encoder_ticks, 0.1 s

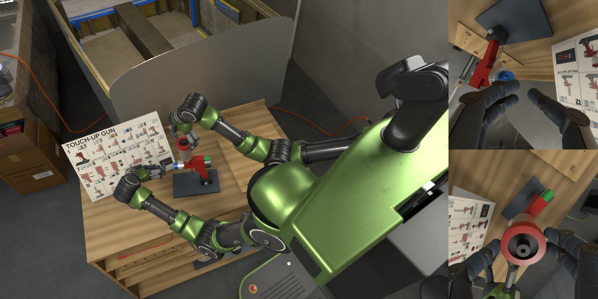R joints -42 50 75 -11 -85 -165, 604 226 1202, 1 1 -100, -91 -41 -1, 57, tips 0 -37 146, 12 36 147, -12 37 147. L joints 32 21 88 44 -75 -155, 633 344 1075, 27 -80 -54, 86 45 -25, 11, tips 0 15 146, 12 -13 146, -12 -13 147. Torso joints 736. Base. Camera -84 457 2066, 52 -32 -79, -53 -85 -1
1567,2614,2897,1919,1079,168,57,0,-37,146,12,36,147,-12,37,147,2411,2287,3046,2548,1199,289,11,0,15,146,12,-13,146,-12,-13,147,736,0,0,2048

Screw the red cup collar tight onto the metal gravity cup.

1553,2624,2876,1830,1056,288,40,0,-32,145,12,33,146,-12,33,146,2411,2287,3047,2548,1199,289,11,0,15,146,12,-14,146,-12,-13,147,736,0,0,2048
